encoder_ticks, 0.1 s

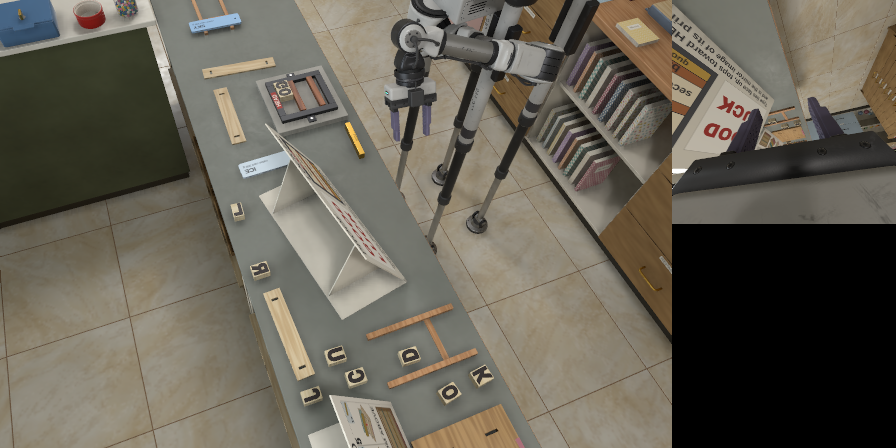R joints -111 107 59 125 87 108 86, 497 325 243, 9 47 -88, -98 18 0, 64. Torso joints 591. Base. Camera 1085 1010 1212, -27 -46 -84, -89 45 4
789,3266,2717,3468,3037,3280,3023,64,591,0,0,2048

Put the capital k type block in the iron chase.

789,3267,2717,3467,3037,3280,3023,64,591,0,3,2048
